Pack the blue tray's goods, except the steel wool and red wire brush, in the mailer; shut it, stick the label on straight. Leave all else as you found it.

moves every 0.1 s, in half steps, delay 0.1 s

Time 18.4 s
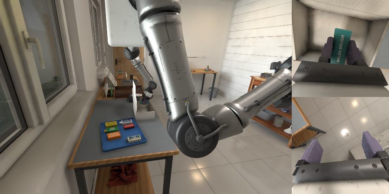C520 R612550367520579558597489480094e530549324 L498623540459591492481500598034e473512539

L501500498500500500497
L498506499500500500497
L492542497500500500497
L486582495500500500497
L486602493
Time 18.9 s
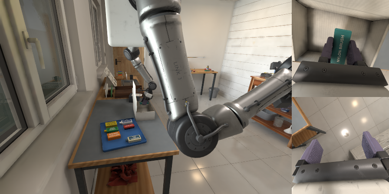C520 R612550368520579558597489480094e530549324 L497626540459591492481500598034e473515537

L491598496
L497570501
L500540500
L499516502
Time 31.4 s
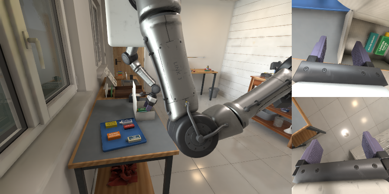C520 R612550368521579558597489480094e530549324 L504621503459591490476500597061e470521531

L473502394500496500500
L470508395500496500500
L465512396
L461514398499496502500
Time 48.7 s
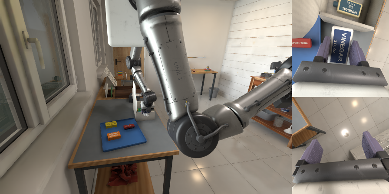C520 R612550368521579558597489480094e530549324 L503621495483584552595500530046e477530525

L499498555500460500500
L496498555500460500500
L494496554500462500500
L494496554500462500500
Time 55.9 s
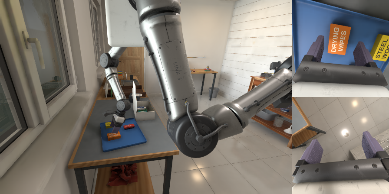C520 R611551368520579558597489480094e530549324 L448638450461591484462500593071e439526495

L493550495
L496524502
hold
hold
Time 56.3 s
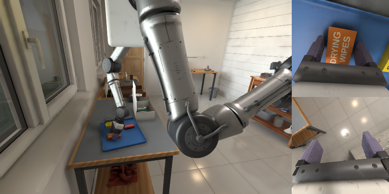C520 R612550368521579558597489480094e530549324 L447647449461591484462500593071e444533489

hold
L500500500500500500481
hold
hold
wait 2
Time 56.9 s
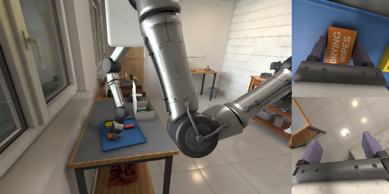C520 R612550368520579558597489480094e530549324 L447647449461591484462500593058e444533489

hold
L502494501
L513468506
L527440514
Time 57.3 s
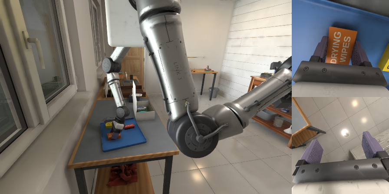C520 R612550367520579558597489480094e530549324 L447646449461590484462500593054e444533489

L551430528500502500500
L574434541500506500500
L591448548500506500500e530490562
L597462550500506500500e542500558
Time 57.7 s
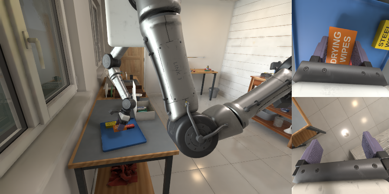C520 R612550368521579558597489480094e530549324 L459632456460591485464500593054e442527499

L600472552500506500500
L602478553500506500500
L601480557500506500500
L599482561500506500500
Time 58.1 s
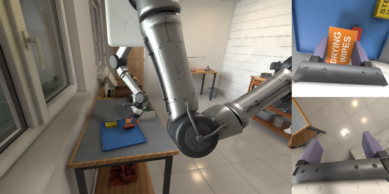C520 R612550367521579558597489480094e530549324 L482626468460591487469500595054e454529512

L593482566500506500500
L584484575500508500500
L571488588500508500500
L556490599500506500500
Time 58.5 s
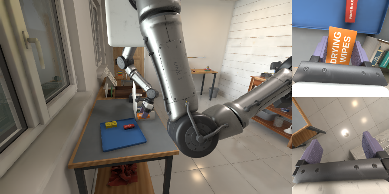C520 R612550367521579558597489480094e530549324 L499623481459591489473500596054e463529519

L539492609500506500500
L524494613500506500500
L508496615500506500500
L498498615500506500500
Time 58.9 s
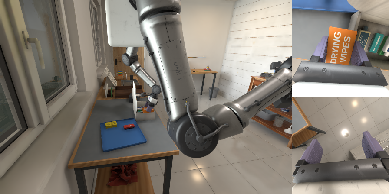C520 R612550368521579558597489480094e530549324 L506621504459591490477500597054e470523529

L481506608500506500500
L469514595501504498500
L473512557
L491504520502502501500
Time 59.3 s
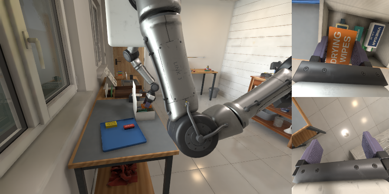C520 R612550368520579558597489480094e530549324 L501623526459591492481500598054e472516536

hold
hold
L488536497
L479570495
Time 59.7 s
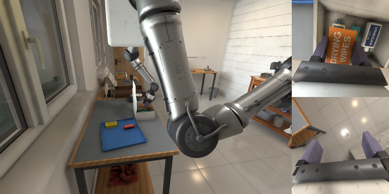C520 R612550368521579558597489480094e530549324 L501625527458591493481499598054e472517535

L482582490
L492568497
L499548502
L500530500
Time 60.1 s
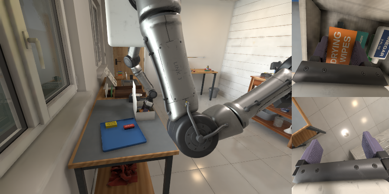C520 R612550367521579558597489480094e530549324 L498639526458590492481500598054e474526527

L500514500
hold
hold
hold
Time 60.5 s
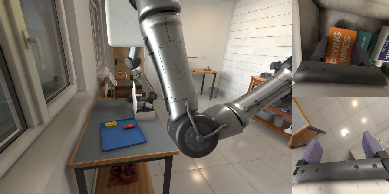C520 R612550368521579558597489480094e530549324 L498642526458591492481500598054e476530525

L500500500500500500508
hold
hold
hold
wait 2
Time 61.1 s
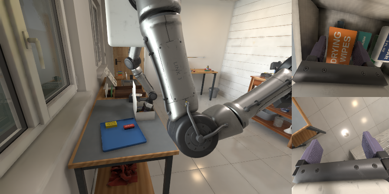C520 R612550368520579558597489480094e530549324 L498642526458591492481500598062e476529525

L500494500
L502466501
L506432502
L515408506
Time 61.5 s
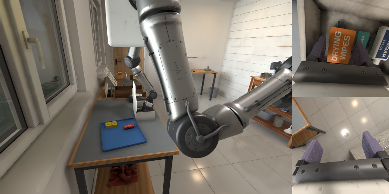C520 R612550367520579558597489480094e530549324 L498637525458591492481500598062e475528527

L526400501498502499500
L540412477495512494500
L551430450494524488500
L558450423493530485500
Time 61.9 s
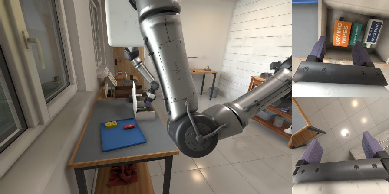C520 R612550368520579558597489480094e530549324 L505618523461592493487502599062e472514537

L559462410491530484500
L560470403490530486500
L557478403492530487500
L552492410493530485500
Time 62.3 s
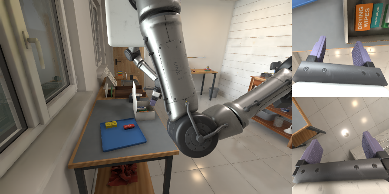C520 R612550368520579558597489480094e530549324 L517610505469595496510507599062e475514538

L541506419492528487500
L522508450494518491500
hold
hold
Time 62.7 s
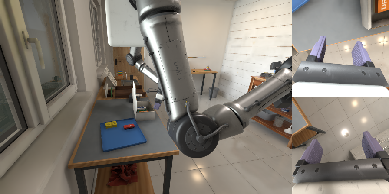C520 R612550367521579558597489480094e530549324 L524611491476597496527510596062e478523532

L501502503500500500500
hold
L500500500
B500504499
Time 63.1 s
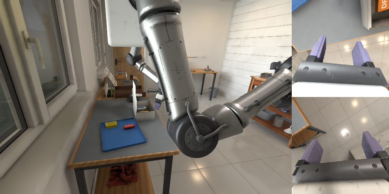C520 R612550367521579558597489480094e530549324 L524611491477597496527510596062e478523532

B499510498
B497517497
B496524495
B495530493
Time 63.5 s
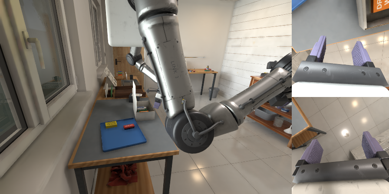C520 R610550371521579558597489480094e529549328 L524611496477597497527510596062e478523536

B494537492
B493543491
B492549490
B491554489
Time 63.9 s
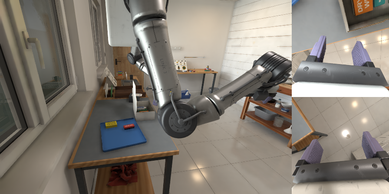C520 R606550385522579557597489477094e525549341 L523611511476597497530510595062e478523551

B489558488
B487562487
B486566486
B486569486
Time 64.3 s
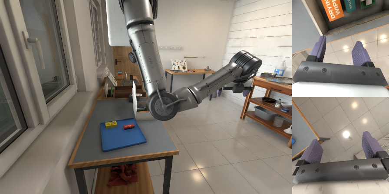C520 R600550405524579556596489474094e517549364 L521611534476597498533510594062e478523575

B484571485
B483572485
B482573484
B481573484
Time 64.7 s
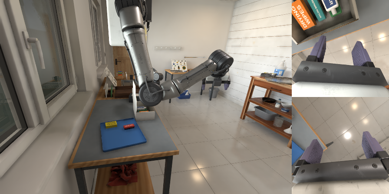C520 R592551430527579555595489470094e508549392 L519611563476597499537510592062e478523605

B480573484
B480571485
B480569486
B479566486
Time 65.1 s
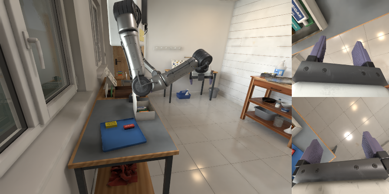C520 R584550456529579554593489466094e498549422 L517611592476597500541510591062e477523636

B479563486
B481559487
B482555488
B482549489
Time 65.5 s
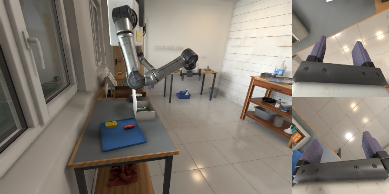C520 R576550481532579553592489462094e487549455 L515611620476597501545510589062e477523669

B483544490
B486539492
B488533493
B489526494
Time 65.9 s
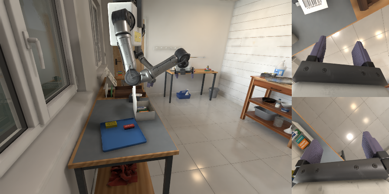C520 R571550495533579552591489459094e483549468 L513611635476597502547510588062e477523683

B492520495
B495514497
B497507499
hold
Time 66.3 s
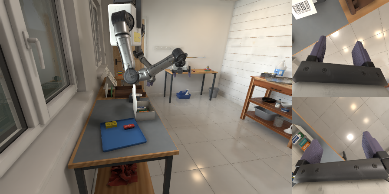C520 R569550502534579551590489458094e480549478 L513611642477597502548510587062e477523692

hold
hold
hold
hold
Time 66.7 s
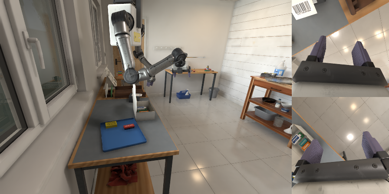C520 R569550501533579551590489458094e480549478 L513611642476597502548510587062e477523692

hold
R460504494499492502460 L480474472496514495500
R420510489499482504460 L461450444491526489500
R396528485499478504460 L441450423487532487500
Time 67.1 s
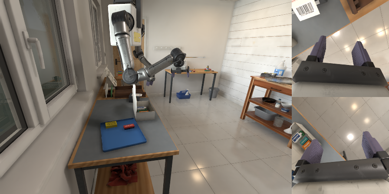C520 R564551501531580552592489462094e477549477 L511607638479598502554510584062e476522693

R400542487501478503460 L438464417487532487500
R397550488499478504460 L437468411487534487500
R396550485499480504462 L435470411489534488500
R398552486499480504500 L437470411489534488500
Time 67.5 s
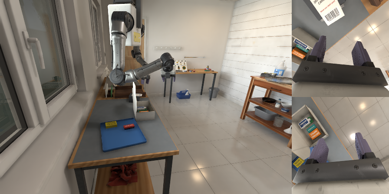C520 R542560498520581556597492477060e458549472 L498599621489599497573510567062e471523692

R398552486499478504500 L436470410486532488500
R398552486499478504500 L436472410486532488500
R398554486499478504500 L436472413487532487500
R398554486499478504500 L436472413487532487500
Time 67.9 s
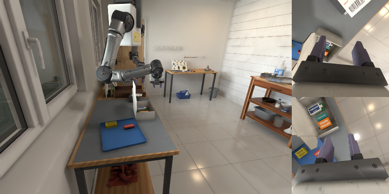C520 R521570495509581558600495492036e438545468 L485593602496599490588508547062e463529684

R400552487498480503500 L437474411489532488500
R400552487497480505500 L442490412489534488500
R400554487498478506500e433464498 L449504419489532488500
R407562494499478504500 L469508450491520492500
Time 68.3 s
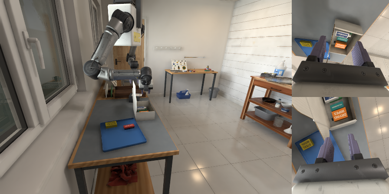C520 R499582492498582557600498507036e421537466 L472590584503598482597502524062e456536673

R421564506499480504500 L488504482
R453542509
R483516503
R500500500500498500500
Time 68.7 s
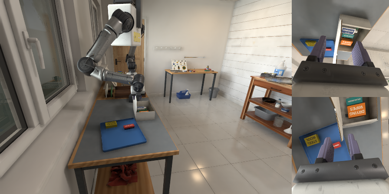C520 R486592492489582556598500518036e412532467 L469590579504598479598500519062e454538669

hold
R502506504500500500488 L500506500500500500462
R496536524 L501542491
R491564545 L503578485
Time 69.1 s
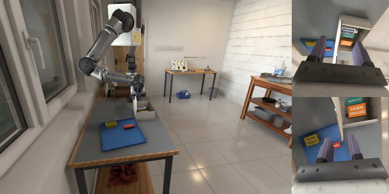C520 R486593493489582556598500519036e412533467 L469592579504598479598500519062e454538669

R491562545 L505574486
R495540528 L501548491
R498518511 L501520496
L501506498
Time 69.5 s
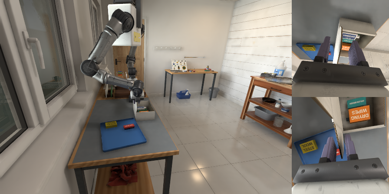C520 R484604500489582556598500519024e413537474 L470605576504598479598500519036e456541665

hold
L500500500
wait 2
R502500501500500500476 L500500500500500500476
hold
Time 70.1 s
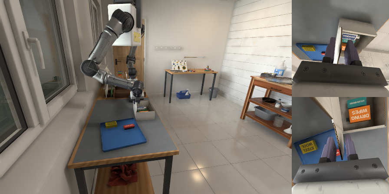C520 R484604500489582556598500519024e413537474 L470605576504598479598500519024e456541665

R500500500
hold
hold
hold
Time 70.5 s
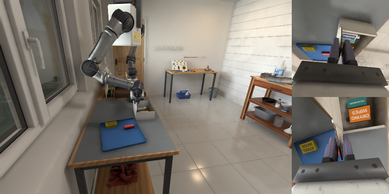C520 R484604500489582556598500519011e413537474 L470605576504598479598500519007e456541665

hold
hold
R502500501500492500500 L503500499500508500500
R506500502500478500500 L509500501500522500500
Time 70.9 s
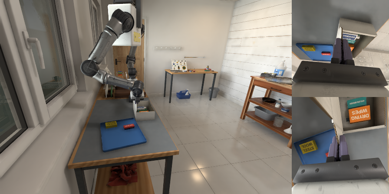C520 R484604500489582556598500519002e413537474 L470605576504598479598500518002e456541665

R511500502500468500500 L516500501500532500500
R512500503500464500500 L519500501500536500500
R509500504500464500500 L517500500500536500500
R509500504500464500500 L516500499500536500500
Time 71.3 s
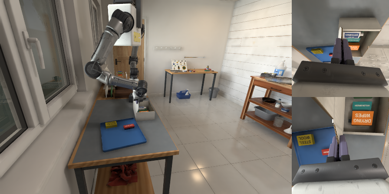C520 R486604501476582552591500541002e420538469 L473605577499598479600500496002e464542666

R508500506501464498500 L517500497501536498500
R510500507501464498500 L517500497501536498500
R510500507500464500500 L516500494500536500500
R509500508500464500500 L516500494500536500500
